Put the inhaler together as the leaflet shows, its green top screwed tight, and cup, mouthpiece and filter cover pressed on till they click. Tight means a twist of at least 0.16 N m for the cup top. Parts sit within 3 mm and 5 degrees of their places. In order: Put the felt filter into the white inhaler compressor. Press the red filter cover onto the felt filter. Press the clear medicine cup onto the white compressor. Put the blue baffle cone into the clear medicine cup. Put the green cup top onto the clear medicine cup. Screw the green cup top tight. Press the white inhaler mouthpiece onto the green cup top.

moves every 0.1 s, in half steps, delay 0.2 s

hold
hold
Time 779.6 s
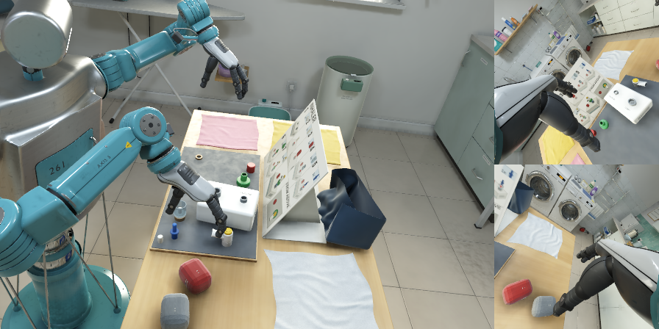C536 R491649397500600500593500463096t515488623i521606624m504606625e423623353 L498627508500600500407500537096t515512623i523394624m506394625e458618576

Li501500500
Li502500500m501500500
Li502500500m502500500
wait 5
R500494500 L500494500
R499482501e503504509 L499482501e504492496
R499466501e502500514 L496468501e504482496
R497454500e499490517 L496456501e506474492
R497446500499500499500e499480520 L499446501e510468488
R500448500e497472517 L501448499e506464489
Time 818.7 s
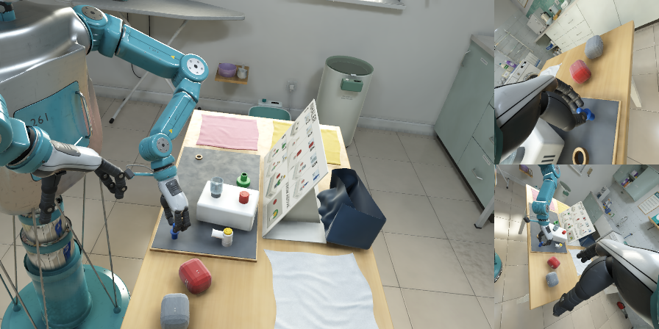C536 R447619371500600500574500567096t515488623i521606624m504606625e377614336 L473704447500600500430500571019t515470624i524435625m506435625e473629531

Lt500494500i500505500m500505500
Lt500494500i500505500
Lt500495500i500505500m500505500
Lt500496500i500505500m500505500
Lt500495500i500505500m500505500
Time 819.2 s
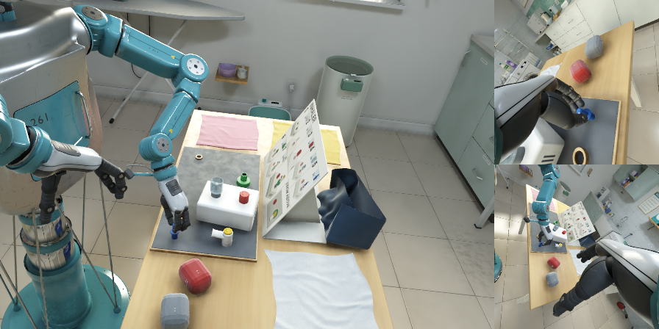C536 R447619371500600500574500567096t515488623i521606624m504606625e377614336 L473704447500600500430500571011t515466624i524440626m506439625e473629531

Lt500495500i500506500m500505500
Lt500500499i500506500m500503500
Lt500496498i499502499m500501499
Lt501491497i499502498m500502498
Lt501487496i499502498m500504498
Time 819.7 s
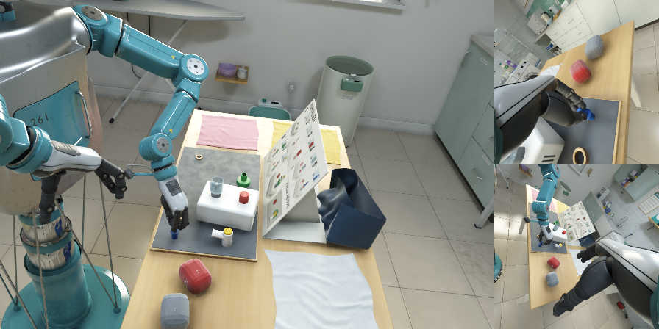C536 R447619371500600500574500567096t515488623i521606624m504606625e377614336 L473704447500600500430500571005t515465625i524446626m506444626e473629531

Lt501492498i499502499m500503499
Li499503499
L500494500m500504498
L500486500
L500474500
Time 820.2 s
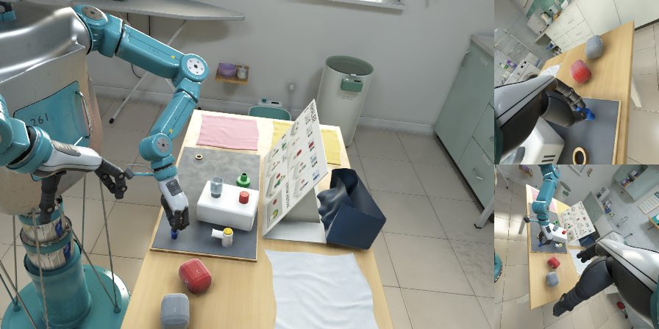C536 R447619371500600500574500567096t515488623i521606624m504606625e377614336 L473704447500600500430500571003t515462624i524444625m507443625e473629531

L500466500i499504499
L503456503500498500500
L508446509500496500500m499504498
L520436522500492500500t501492497i499504498e509458524
L533430535500488500500e509448536
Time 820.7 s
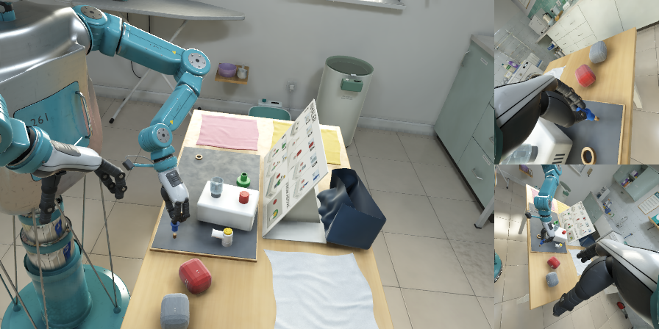C536 R447619371500600500574500567096t515488623i521606624m504606625e377614336 L475692448500600500429500570003t515462624i524444626m506443625e475624534

L544430547500486500500m500504498
L549434553500486500500
L555440558500488500500t501491497i499505498m500505498
L557446561500488500500
L555454558501488501500
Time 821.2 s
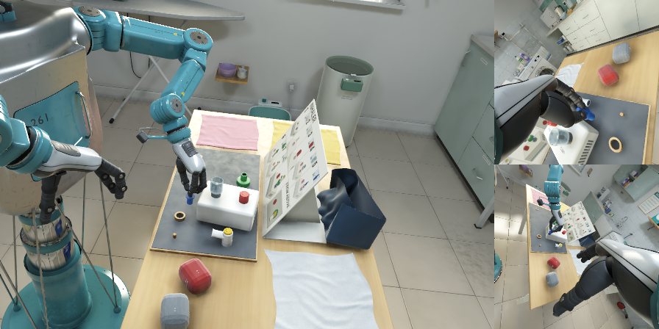C536 R447619371500600500574500567096t515488623i521606624m504606625e377615336 L486676460500600499421501562003t516462624i524445625m506443625e474611547

L552460556503486500500i499504499
L546474550501486499500e483476535
L538490541500488500500e486484526
L525506526500490500500
L512516513
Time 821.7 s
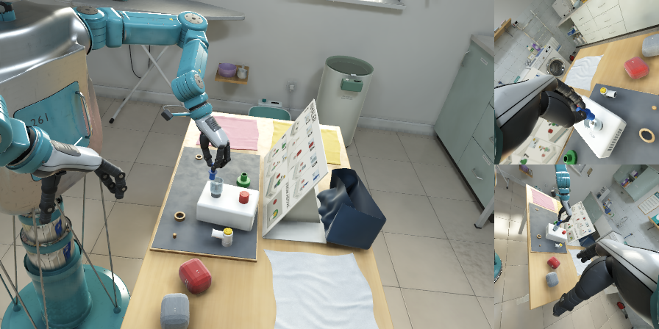C536 R447619371500600500574500567096t515488623i521606624m504606625e377614336 L498667474500600500415500552003t516462624i524445625m506443625e469604559

L504512504500496500500
hold
hold
hold
hold
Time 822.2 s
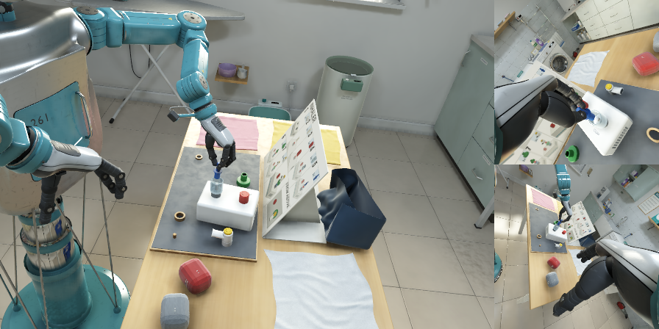C536 R447619371500600500574500567096t515488623i521606624m504606625e378615336 L500669476500600500413500549003t516462624i524445625m506443625e469605559

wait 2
L497504500499500496500
L494506500496500490500
L494508500496500490500
L497508500
L497512500
L500512500
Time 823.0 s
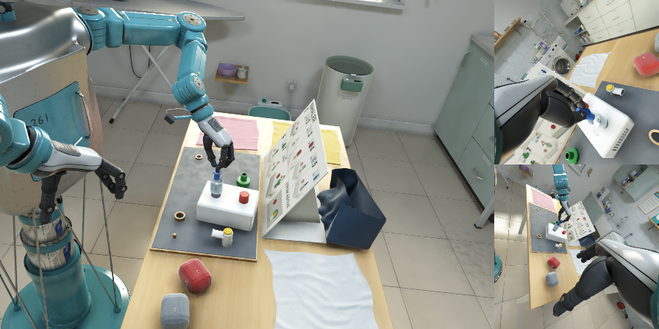C536 R447619371500600500574500567096t515488623i521606624m504606625e378615336 L499671475505600498413506549003t516462624i524445625m506443625e468607560

L500512500
L500512500
L500512500t500491498i499505498
L500512500
L500512500
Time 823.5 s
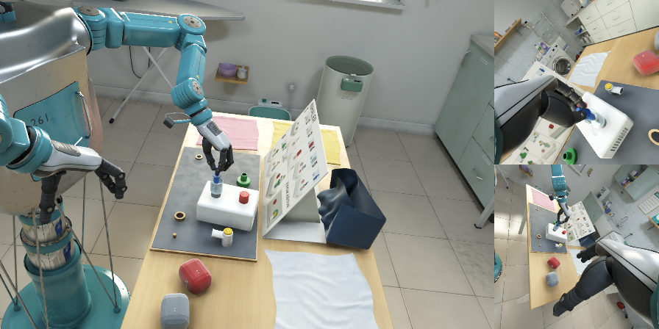C536 R447619371500600500574500567096t515488623i521606624m504606625e378615336 L499674475505600498413506549003t516462624i524445625m506443625e468609560

L500512500
L500512500
L500512500
L500512500
L500510500
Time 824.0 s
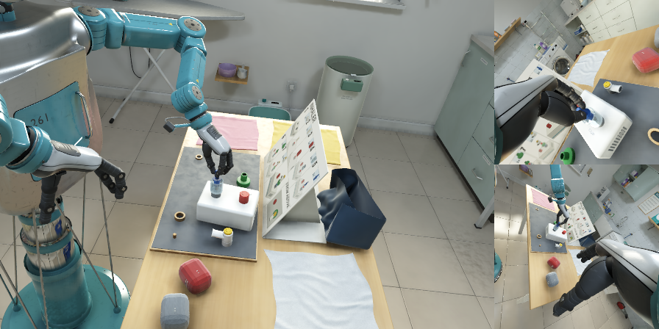C536 R447619371500600500574500567096t515488623i521606624m504606625e378615336 L499677475505600498413506549002t515462624i524445625m506443625e468610559

L500510500
L500512500
L500512500
L500508500
hold
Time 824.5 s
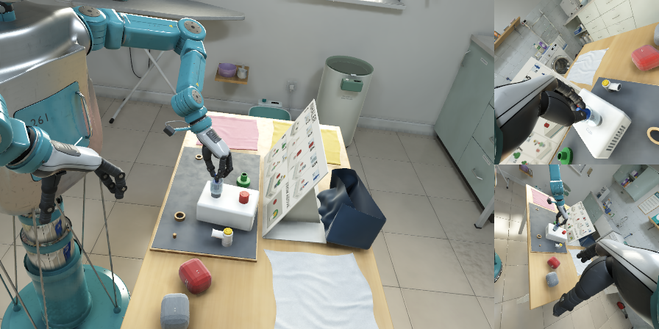C536 R447619371500600500574500567096t515488623i521606624m504606625e378615336 L499680475505600498413506549002t515462624i524445625m506443625e468612559

hold
Lt500495498i499502499m500503498
L500500500t500499500i500501500m500501500
Lt500501500i500499500m500499500
L500498500t500502500i500498500m500498500
L500490500t500502500i500498500m500498500
L501480501t500503500i500497500m500497500
L507474510500496500500t500508500i500492500m500492500
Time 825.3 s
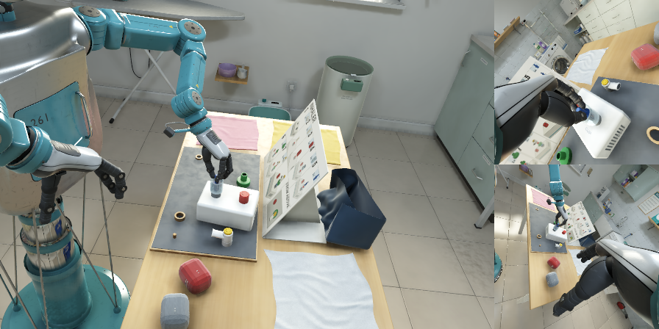C536 R447619371500600500574500567096t515488623i521606624m504606625e378615336 L499680475505600498413506549006t515464625i524443625m506441625e468612559

L513474523500490500500t500513500i500487500m500487500e494480514
L524488540501480501500i500488500m500490500e491484517
L533510556501472501500m500495500e487498518
L541530571500468503500e482504522
L545542578500466503500
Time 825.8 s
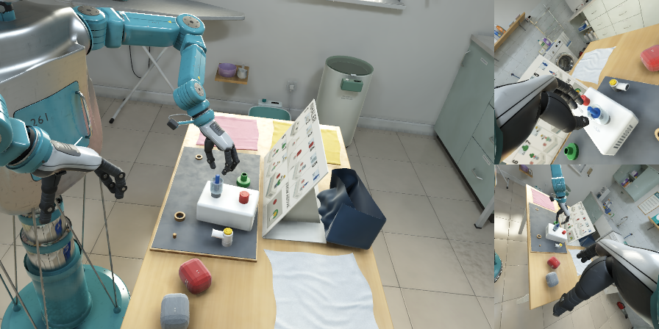C536 R447618371500600500574500567096t515488623i521606624m504606625e377614336 L503676482505600499408505540032t515476625i524430625m506429625e466609563

L547548579501466504500
L545550578501468504500
L544546574501468501500
L540542566501468501500i499500500
L533538556500468503500
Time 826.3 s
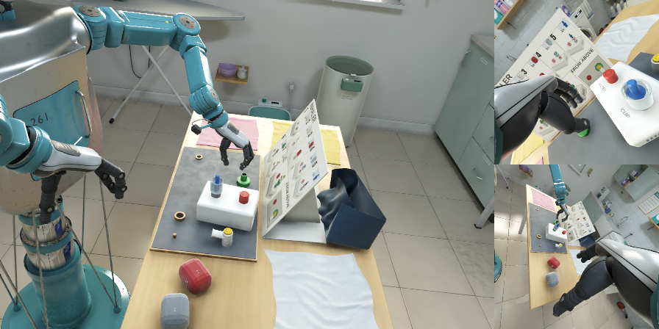C536 R447619371500600500574500567096t515488623i521606624m504606625e377614336 L515687502502600500401502511034t515478625i524428625m506428625e462611567

L527534543499468501500
L516528529500476500500e507506490
L508522514500484500500
L504512507
L501504501
